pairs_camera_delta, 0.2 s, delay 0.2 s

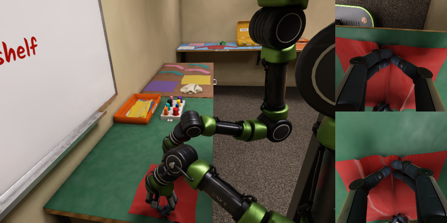R 30 239 844, 6 89 45, 96 6 -26, 1, tips 0 -8 143, 12 9 145, -12 11 145. L -18 327 679, 6 89 46, -97 -6 24, 0, tips 0 7 143, 12 -7 144, -12 -10 144. Base. Camera 614, -6 -89 -46

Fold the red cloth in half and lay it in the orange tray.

R: position x=-1 y=-3 z=-1 rotation rx=+0.2 ry=+0.2 rz=-0.1 grip=+6 thumb thumb_x=+0 thumb_y=-3 thumb_z=+1 index index_x=+0 index_y=+3 index_z=+1 middle middle_x=+0 middle_y=+2 middle_z=+1 | L: position x=-1 y=-2 z=-1 rotation rx=-0.1 ry=+0.0 rz=+0.0 grip=+7 thumb thumb_x=+0 thumb_y=+5 thumb_z=+2 index index_x=+0 index_y=-4 index_z=+2 middle middle_x=+0 middle_y=-3 middle_z=+2 | base forward=+0 left=+0 turn_left=+0.0
